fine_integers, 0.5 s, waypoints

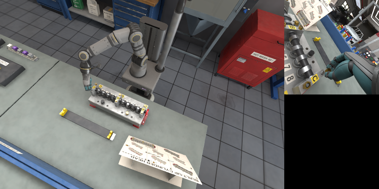R 434 -192 191, 0 -1 -100, 94 35 0, 7, tips 13 30 105, 20 51 106, 5 49 106. Base. Camera 756 246 990, -47 -11 -87, -41 91 10
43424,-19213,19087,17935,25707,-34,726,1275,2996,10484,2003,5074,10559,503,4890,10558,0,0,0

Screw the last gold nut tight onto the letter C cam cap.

43140,-18776,18979,17976,25705,-35,0,1344,3501,10363,1975,4833,10478,496,4734,10526,17,-17,-1
